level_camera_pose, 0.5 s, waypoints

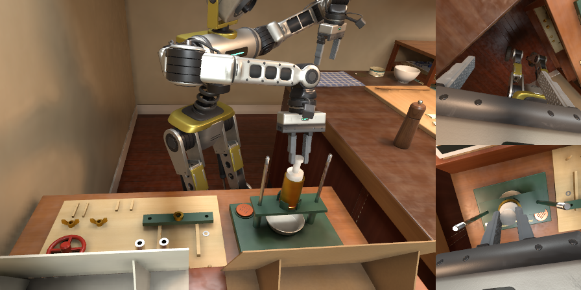R 231 432 632, 5 94 -33, -99 0 -14, 25. L 406 292 1079, 0 100 0, -69 0 -72, 110. Base. Camera 703, 3 54 84, 100 -5 0
R558608408505594467401500486025 L601573520500600500431500428110 B500500500

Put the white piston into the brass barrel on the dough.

R558612408505594467401500486019
